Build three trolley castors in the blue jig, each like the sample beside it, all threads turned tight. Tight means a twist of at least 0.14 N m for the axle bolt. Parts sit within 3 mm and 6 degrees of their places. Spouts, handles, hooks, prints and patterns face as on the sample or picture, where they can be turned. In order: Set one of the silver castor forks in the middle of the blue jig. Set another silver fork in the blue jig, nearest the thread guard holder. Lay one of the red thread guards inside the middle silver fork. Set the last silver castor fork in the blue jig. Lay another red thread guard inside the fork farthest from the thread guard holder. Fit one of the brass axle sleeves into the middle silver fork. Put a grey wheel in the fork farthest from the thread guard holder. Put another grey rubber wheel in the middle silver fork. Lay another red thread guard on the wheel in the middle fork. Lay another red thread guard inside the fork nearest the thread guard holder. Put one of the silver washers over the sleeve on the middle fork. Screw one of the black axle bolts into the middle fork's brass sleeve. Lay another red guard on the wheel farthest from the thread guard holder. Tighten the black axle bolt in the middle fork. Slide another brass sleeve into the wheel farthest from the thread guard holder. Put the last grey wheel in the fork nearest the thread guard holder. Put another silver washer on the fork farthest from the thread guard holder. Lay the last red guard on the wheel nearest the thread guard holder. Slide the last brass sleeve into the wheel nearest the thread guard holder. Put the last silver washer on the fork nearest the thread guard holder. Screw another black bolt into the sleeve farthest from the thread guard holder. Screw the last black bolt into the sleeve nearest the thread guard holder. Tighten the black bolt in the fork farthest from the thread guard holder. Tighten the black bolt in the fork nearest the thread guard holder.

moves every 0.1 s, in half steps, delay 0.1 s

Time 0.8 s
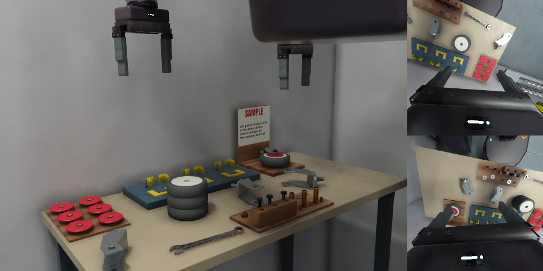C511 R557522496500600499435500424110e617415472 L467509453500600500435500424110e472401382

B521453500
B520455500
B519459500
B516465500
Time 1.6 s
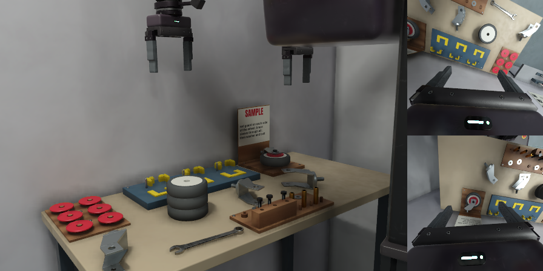C511 R568522533500600499435499424110e628414507 L479509490500600499435499424110e482401417

hold
hold
hold
hold
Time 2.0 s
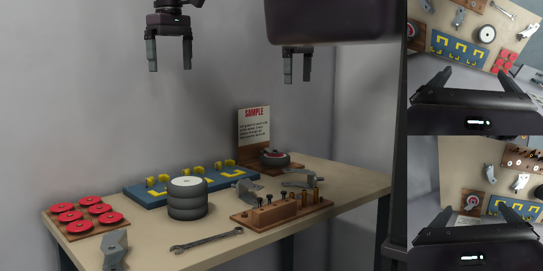C511 R568522531500600500435500424110e628414507 L478509488500600500435500424110e482401418

hold
hold
R500496494 L500498494
hold
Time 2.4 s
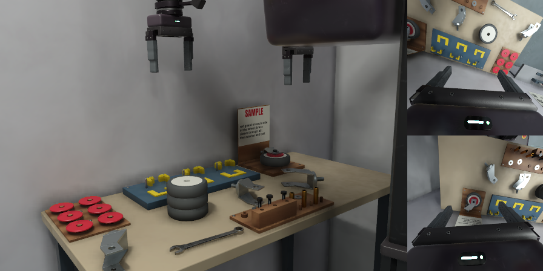C511 R568522532500600499435499424110e628415508 L479509490500600500435500424110e483401418

hold
L496502489500480500500
L493508477500450500500
L487512466500426500500
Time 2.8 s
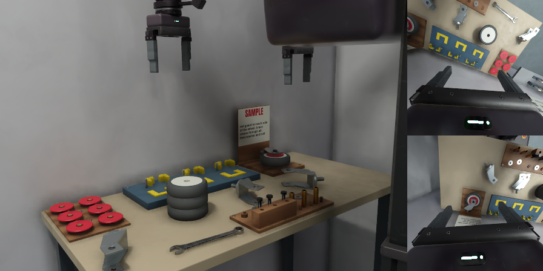C511 R568522532500600499435500424110e628415508 L478509489500600500440500420110e482401418

L483512459500410500500
L482512457500404500500
L485512459500402500500
L486512462500400500500
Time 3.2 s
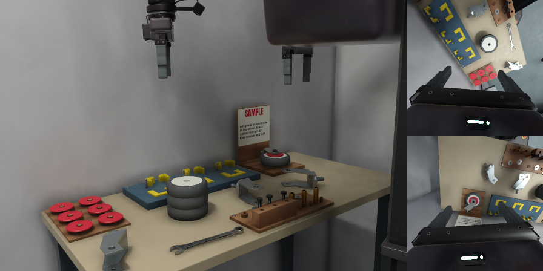C511 R568522532500600499435499424110e628415508 L475512481500600500501500400110e472404412

L487512466501402502500
L487512466501402502500
L487510464500402500500
L487510464500400500500e468522477
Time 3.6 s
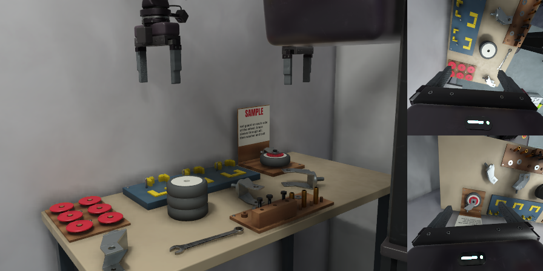C511 R568522532500600499435499424110e628415508 L471516473500600500576500435110e462409407

L487510464500402500500e472522477
L487512464500402500500e469526476
L487512466500400500500e469528474
L487510466500400500500e474526477
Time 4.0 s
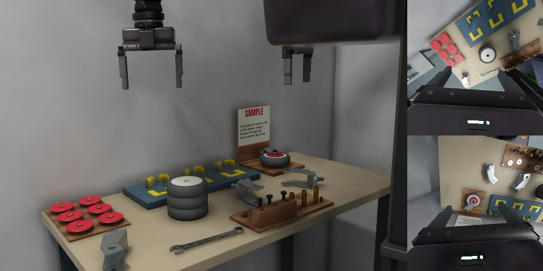C511 R568522532500600499435500424110e628415508 L469518467500600500600500496110e455414400

L487510466500402500500e476526476
L488510468500402500500e478526476
L487512466500400500500e480526475
L487510464500402500500
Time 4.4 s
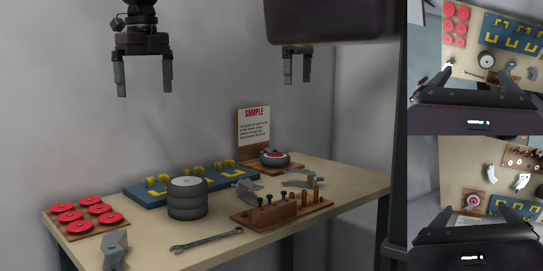C511 R568522532500600499435499424110e628415508 L465521459500600500568500574110e449420393

L487510464500402500500
L487512464500400500500
L487512464498402501500e485522473
L487512464500402500500e489518472
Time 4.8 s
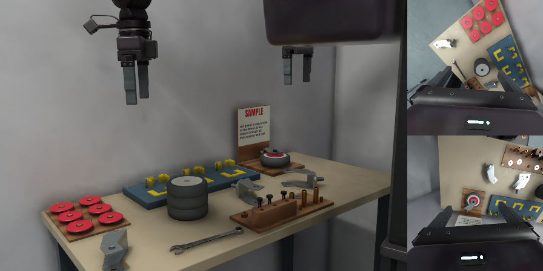C511 R568522532500600499435500424110e628415508 L462524452500600500498500600110e444426386

L486512462500400500500
L486512461500402500500
L483514459500402500500
L483514459500414500500e494520466
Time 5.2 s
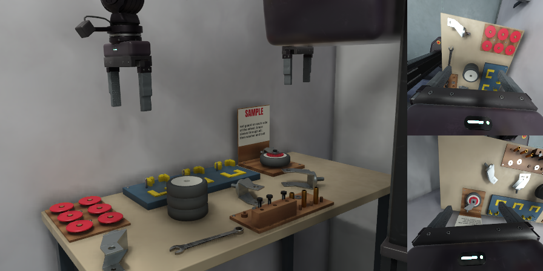C511 R568522532500600499435499424110e628415508 L459526444500600500429500571110e441431378

L487512464500434500500e497512470
L492506475500462500500
L496502489500486500500
hold
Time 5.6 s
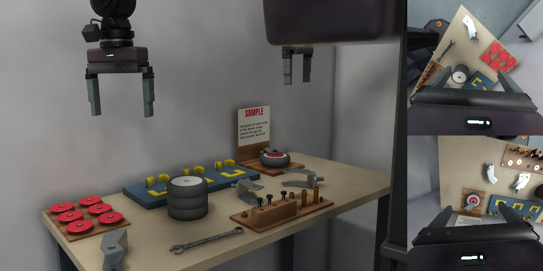C511 R568522532500600499435500424110e628415508 L456529438500600500407500536110e440434370

hold
hold
hold
hold
L502498493
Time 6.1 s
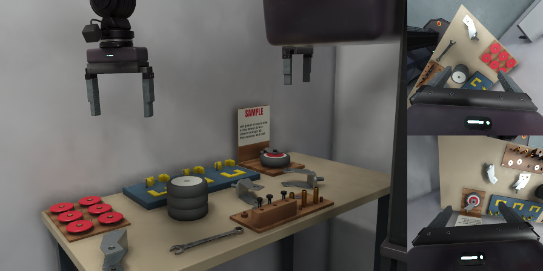C511 R568522532500600499435500424110e628415508 L456529438500600500406500535110e440435370

hold
hold
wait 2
R501500496
R500502494499498503500e506512505
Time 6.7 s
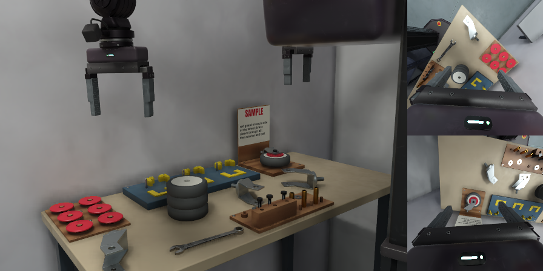C511 R568522532500600499435500424110e628415508 L456529437500600500406500535110e440435370

R497506490495494506500e512520505
R494508487496492508500e514526506
R491510484495492510500e519532507
R488512481493490511500e519540509
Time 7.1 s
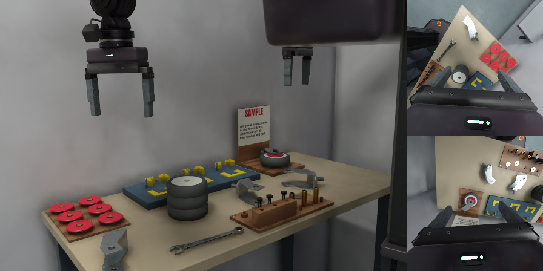C511 R567523531497600497437496422110e631418508 L456529437500600500407500535110e440435370

R483516478493486513500e519546509
R475518472494480514500e518554511
R466518467492476515500e516560516
R460518460491474518500e510568518
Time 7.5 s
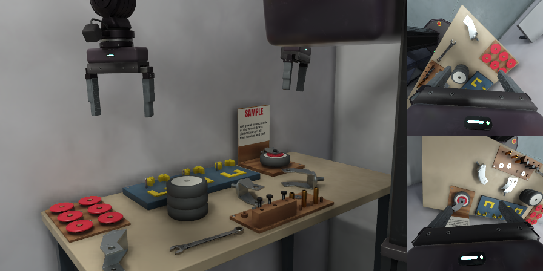C511 R563527526487599491448485416110e636427509 L456529437500600500407500535110e440435370

R450516455491470519500e502570520
R445514450494464521500e496572522
R439512446494460521500e488574527
R431508440496456520500e471572534
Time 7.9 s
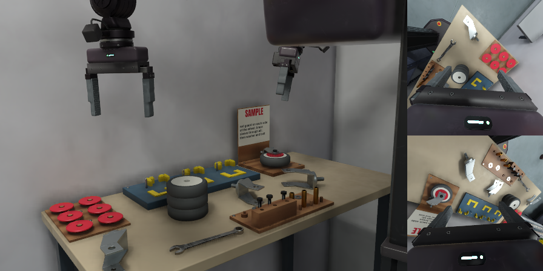C511 R554531518478596481468475409110e637442513 L456529438500600500407500535110e440435370

R432506436498450521500e461566535
R432500436500446521500e454560535
R433496435504444520500e442548537 Le501496504
R440494435508442520500e434536537
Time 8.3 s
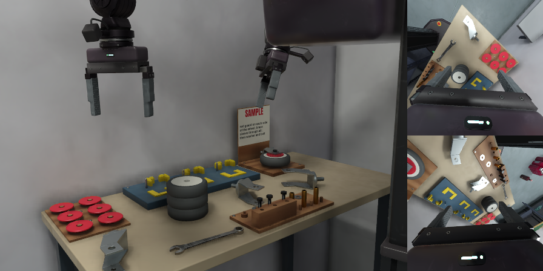C511 R537533504472590468513471405110e629456520 L456529438500600500406500535110e440434370

R441490433512434519500e424528539
R452488440514436517500e417512536
R462492447515438514500e420498531
R470492457518440511500e420488527
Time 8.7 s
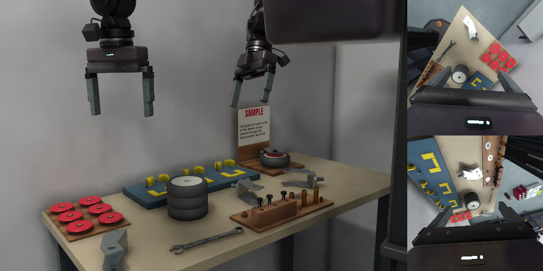C511 R524532490476590463559483421110e614461528 L456529437500600500406500535110e440434370

R479494467522440510500e417482522
R486496475523442507500e419472517
R491496484525446505500e426462513 Le499506504
R497496497524450503500e435458508
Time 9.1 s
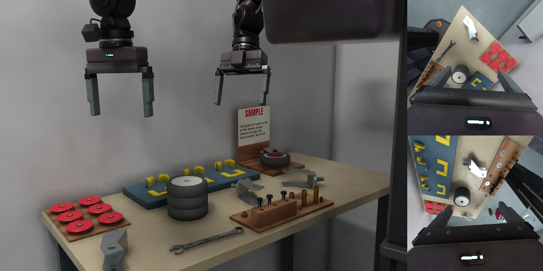C511 R519531483486594468589498455110e597457533 L456529437500600500406500535110e440433370

R499498504523454501500e440456502 Le501504504
R501498510525458499500e446454500
R504496513522464497500e452460494
R503492516520470498500e463460495
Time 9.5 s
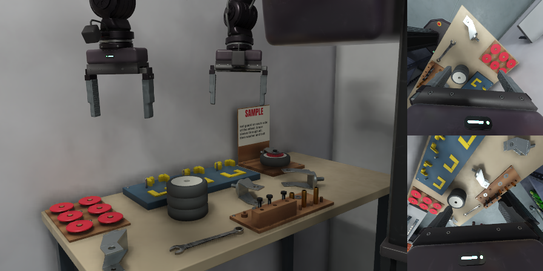C511 R518531484494598483599504490110e584447533 L456529437500600500407500535110e440435370

R505496517518474497500e466466492
R505496517516478497500e472470492
R505496515512484498500e481476491
R503496510508490498500 L502498499
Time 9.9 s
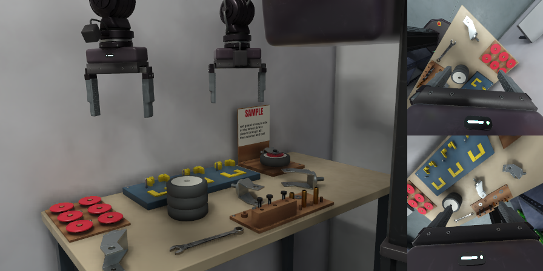C511 R519529488499600496599502512110e577439532 L456529437500600500406500535110e440434370

R503498503504494499500
R501498502
hold
hold
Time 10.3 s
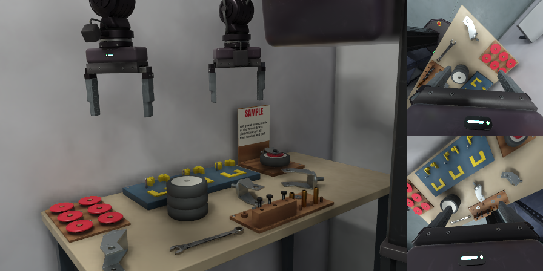C511 R519529490500600500598500517110e575437531 L456529437500600500407500535110e440434370

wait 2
R503498497
hold
R503498497
hold
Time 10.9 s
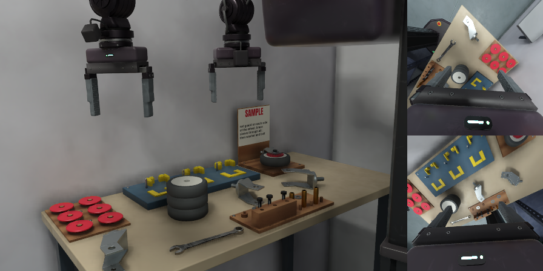C511 R519529489500600500599500517110e575437531 L456529437500600500407500535110e440434370

hold
B500500499
B500500491
B501500477
B501500462
